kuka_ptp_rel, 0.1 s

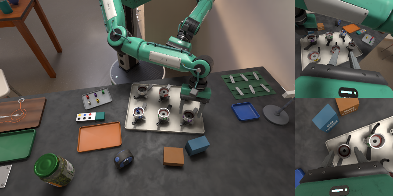R joints 63 32 -49 54 37 -89 -107, 790 -456 73, 18 -30 -94, -88 -47 -2, 66. L joints 70 -5 -85 72 -97 30 -16, 579 -341 151, 10 -87 -48, -99 -11 0, 35. Torso joints 583. Camera 902 -853 655, -41 46 -79, 74 67 0

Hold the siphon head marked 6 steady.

R: PTP_REL {A1 -0.35, A2 -0.01, A3 -0.03, A4 0.04, A5 -0.06, A6 0.31, A7 0.16}
L: PTP_REL {A1 -0.03, A2 0.03, A3 0.00, A4 0.00, A5 0.02, A6 -0.01, A7 -0.06}
